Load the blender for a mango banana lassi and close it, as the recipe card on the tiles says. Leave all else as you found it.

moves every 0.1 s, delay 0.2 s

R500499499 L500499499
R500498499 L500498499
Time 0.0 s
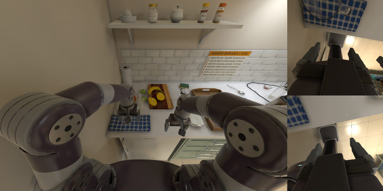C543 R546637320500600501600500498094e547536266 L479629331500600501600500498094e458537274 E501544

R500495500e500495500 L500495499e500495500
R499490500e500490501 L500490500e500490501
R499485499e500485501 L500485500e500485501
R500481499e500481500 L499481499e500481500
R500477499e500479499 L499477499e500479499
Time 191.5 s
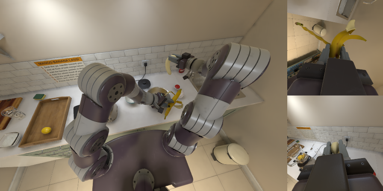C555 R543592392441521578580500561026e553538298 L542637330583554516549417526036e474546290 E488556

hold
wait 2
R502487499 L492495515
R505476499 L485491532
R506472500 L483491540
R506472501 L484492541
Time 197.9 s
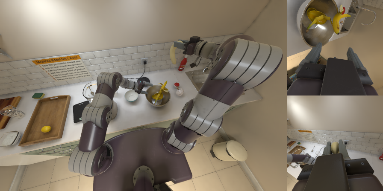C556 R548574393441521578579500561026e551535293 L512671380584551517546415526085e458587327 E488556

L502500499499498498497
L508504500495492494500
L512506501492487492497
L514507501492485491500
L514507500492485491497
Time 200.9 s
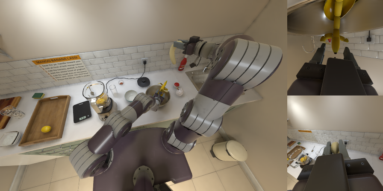C556 R547574393441521578579500561026e551535293 L540692388537534586416472547061e498611311 E488556

hold
L499498499
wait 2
L502501508498500498495
L506503516497500497500
L506504518497500497494
L505504515498500497492
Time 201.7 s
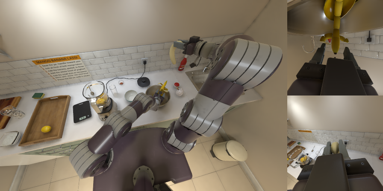C556 R547574393441521578579500561026e551535293 L541692389537535586416474547058e498612312 E488556

L503501509498500498492
L501499503499500499492
L500498500500500500492
hold
L499499498
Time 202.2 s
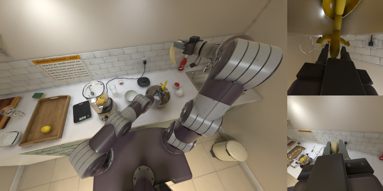C556 R547574393441521578579500561026e551535293 L543694397539537585415479548040e496617313 E488556

L499499498500500500492
hold
L499499499500500500492
hold
hold
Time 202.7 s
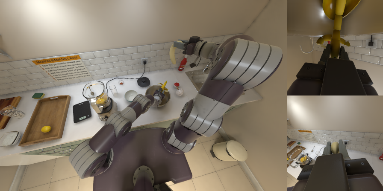C556 R547574393441521578579500561026e551535293 L543694397538537585415479548032e496617314 E488556

hold
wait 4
L499485499500500497500
L500472500501500495500
L500465501501500494500
L499463501501499494500
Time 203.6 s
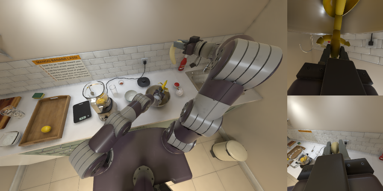C556 R547574393441521578579500561026e551535293 L543691397540536585414481548031e496615314 E488556

L498459502502498494500
L498454503503497494500
L496451504503495493500
L495448505503494493500
L495447506504493493500
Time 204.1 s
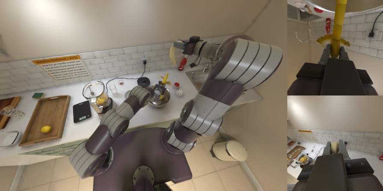C556 R547574393441521578579500561026e551535293 L543669398540529587411489545031e495599314 E488556

L496448507504493493500
L496454510504493494500
L497460516504492495500
L498468524505491495500
L499475531505490496500
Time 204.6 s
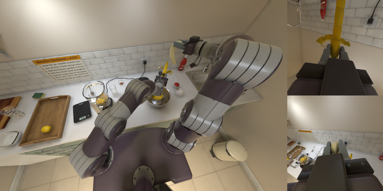C556 R547574393441521578579500561026e551535293 L541644404531519593405498532031e493584310 E488556

L499481536506490498500
L500485534506490499500
L500490520504494499500
hold
hold
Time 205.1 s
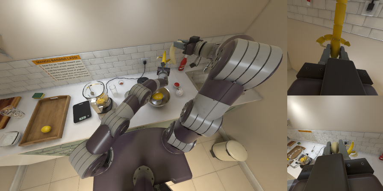C556 R547574393441521578579500561026e551535292 L540633421514510598401500514031e495595313 E488556

L498498497
hold
hold
hold
hold
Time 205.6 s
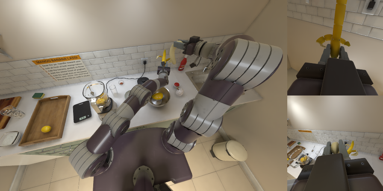C556 R547574393441521578579500561026e551535293 L540633422514509599401500514031e495597314 E488556

hold
hold
hold
hold
hold
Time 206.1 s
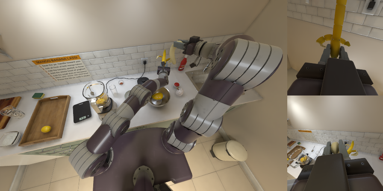C556 R547574393441521578579500561026e551535293 L540633422514509599401500514031e495597314 E488556

hold
hold
hold
hold
L500507505
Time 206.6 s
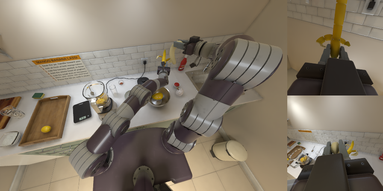C556 R547574393441521578579500561026e551535293 L540633422514509599401500514031e495597314 E488556

L501517512
L501524508500500500500
L499527500499500500500
L497525490498500500500
L496520482496500500500
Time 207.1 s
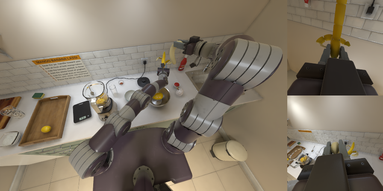C556 R547574393441521578579500561026e551535292 L541643426514510599401500514031e495612315 E488556

L495515475495500501500
L494512470494500501500
L493511469493500501500
L493512470493499501500
L494514471493499501500
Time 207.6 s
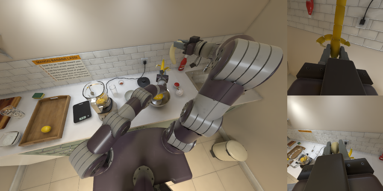C556 R547574393441521578579500561026e551535293 L539652415515518597401500515031e496602313 E488556

L495516472493500501500
Re501501501 L495518473493500501500e506488495
L495518473494499502500
L494519473494499502500
L495517475494500501500
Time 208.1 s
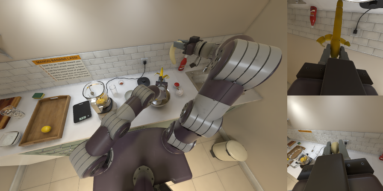C556 R547575393440521578579500561026e551535293 L537661400514531594401500515031e498592309 E488556

L497510484496500500500
hold
hold
hold
L498510490497500501500
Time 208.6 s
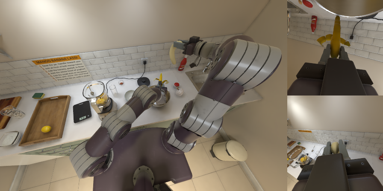C556 R547575393441521578579500561026e551535293 L536667392513537592401500514031e500590307 E488556

L496522482493500501500
L496526479492500501500
L496526479492500501500
L497526481492500501500
L497526485492500501500
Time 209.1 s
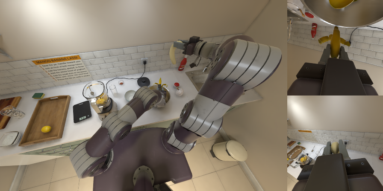C556 R547575393441521578579500561026e551535293 L535677385513546588401500514031e501591306 E488556

L497526488493500501500
L498526490494500501500
L498526492494500501500
L498523494495501501500
L499520496495501501500
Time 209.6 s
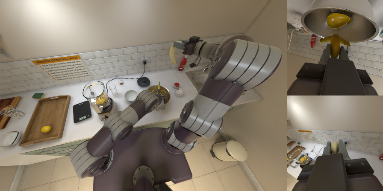C556 R547575393441521578579500561026e551535293 L534692379511558581401500514031e503597306 E488556

L499518499496500500500
L499516501497500500500
L500514501497500500500
L500508500
hold
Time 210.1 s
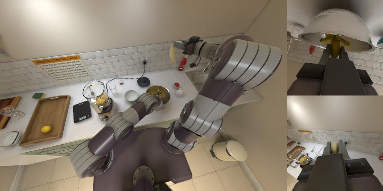C556 R547575393441521578579500561026e551535293 L534703379511565575401500514031e503606308 E488556

hold
hold
L499498498500500500527
hold
hold
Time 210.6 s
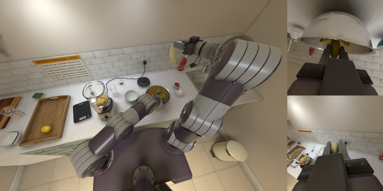C556 R547575393441521578579500561026e551535293 L534705379511566575401500514036e503608308 E488556

L499499499
hold
hold
L498493495
L497482488
